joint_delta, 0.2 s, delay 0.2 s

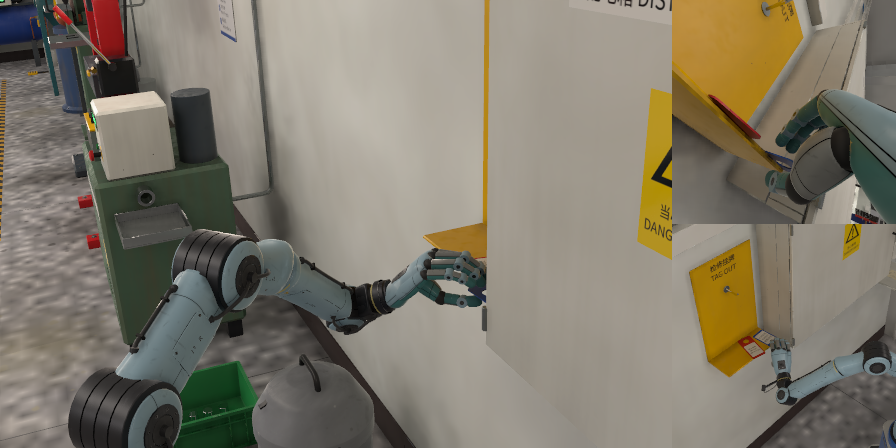R joints 4 0 53 77 66 -96 -49, 879 -293 3, 12 -96 -25, 3 -25 97, 35, tips 18 29 148, 25 82 149, 5 82 149, -15 83 145, -33 86 130. Camera -407 -640 693, 83 40 -39, 41 -91 -6

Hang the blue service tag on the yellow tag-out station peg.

R498514502490496461495501t500500500i500500500m500500500r500501500l500500500
